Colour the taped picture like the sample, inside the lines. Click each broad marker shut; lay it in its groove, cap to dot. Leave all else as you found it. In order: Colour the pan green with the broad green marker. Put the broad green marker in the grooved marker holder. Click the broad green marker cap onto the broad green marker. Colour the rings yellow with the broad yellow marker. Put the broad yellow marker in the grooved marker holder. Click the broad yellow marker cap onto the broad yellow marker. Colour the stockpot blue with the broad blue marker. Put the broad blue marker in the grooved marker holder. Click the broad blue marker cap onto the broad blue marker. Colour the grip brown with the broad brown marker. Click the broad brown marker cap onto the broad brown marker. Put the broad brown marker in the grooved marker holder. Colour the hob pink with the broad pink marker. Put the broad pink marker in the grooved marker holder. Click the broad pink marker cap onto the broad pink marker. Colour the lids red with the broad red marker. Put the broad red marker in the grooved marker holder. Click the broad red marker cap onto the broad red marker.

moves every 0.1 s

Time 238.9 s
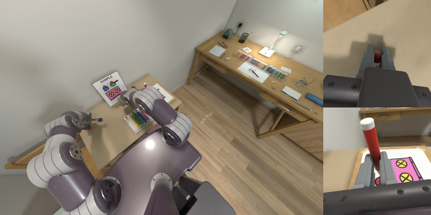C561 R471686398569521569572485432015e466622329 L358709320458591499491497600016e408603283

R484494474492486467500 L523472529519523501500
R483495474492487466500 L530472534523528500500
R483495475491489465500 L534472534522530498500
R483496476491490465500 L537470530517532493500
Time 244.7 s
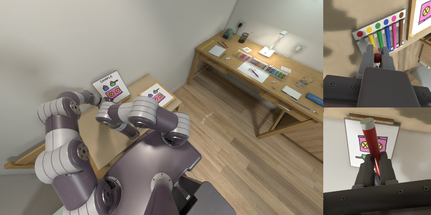C561 R427688345448531579427531440015e451602298 L424681347549586514582449527016e417585292

L500498499499501500518
hold
hold
hold
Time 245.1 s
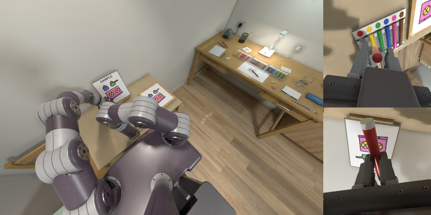C561 R428688345448530579427532440015e451602298 L424681347549586513582449527034e417585292

R504503498 L499494498
R509510495 L493485497
R511513493497500498500 L487480496500499500500
R509509491491499496500 L483480494500498500500
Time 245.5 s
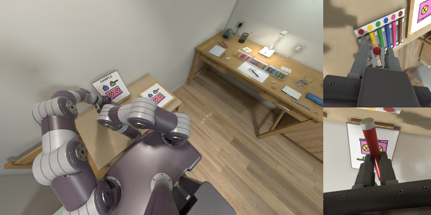C561 R430692343448532579427531439015e451605297 L421676346549586513582449527034e416582290

R505504489483498492500 L476490491500495500500
R502498488475498488500 L466507487500490500500
R502498485470499486500 L460517486500488500500
R503503481469500485500 L462519487500488500500
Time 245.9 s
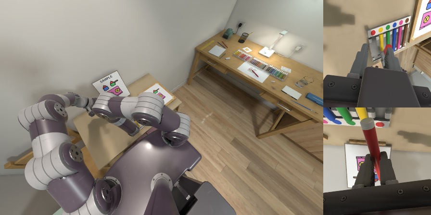C561 R432693338453563562433520429015e454587302 L407677342547586519578449537034e408582286

R508512479470501484500 L472514490500491501500
R517523479473503483500 L487506494
R521527482476506486500 L498500499500499501500
R522524487478511491500 L502499500
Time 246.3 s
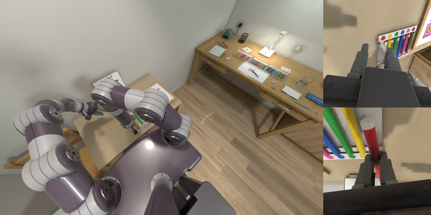C561 R437701330473591533433507426015e457580309 L399681339545586523575449543034e404585284

R517516493484511494500
R508507497
hold
hold
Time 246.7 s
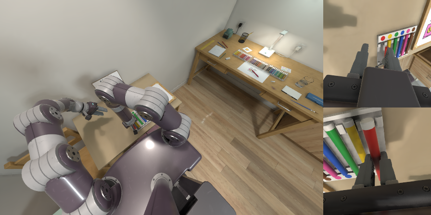C561 R441706328481596522426500433015e458581312 L400681339545586523575450543034e404585284

hold
R499507502500500501500
R497514504
R498514503
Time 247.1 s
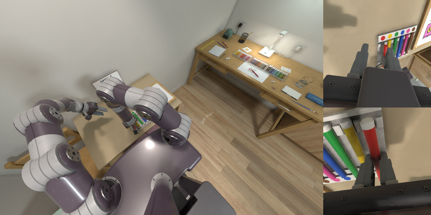C561 R440709329480596522426500433015e457585313 L400681339545586523575450543034e404585284

R500511501
R501509499
R501508499
R500505499
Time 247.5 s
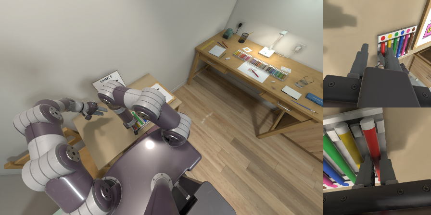C561 R440714329480596522426500433015e456589314 L400681339545586523575450543034e404585284

hold
hold
R501500500500501500510
R501500500500501500508
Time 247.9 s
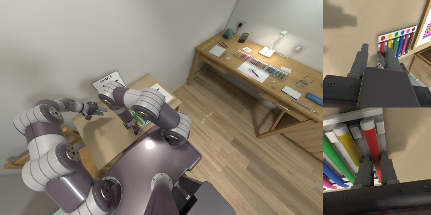C561 R440714329481596522426500433026e456590314 L400681339545586523575450543034e404585284

R500497500500500501500
R501489499
R503480500
R511475503500503500500
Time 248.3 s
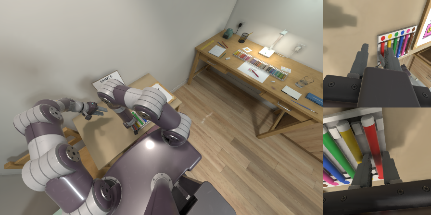C561 R441710329480596521426499433023e457585314 L400681339545586523575450543034e404585284

R521474508500506500500
R534478513500510500500
R544483516500513500500
R549485518500515499500
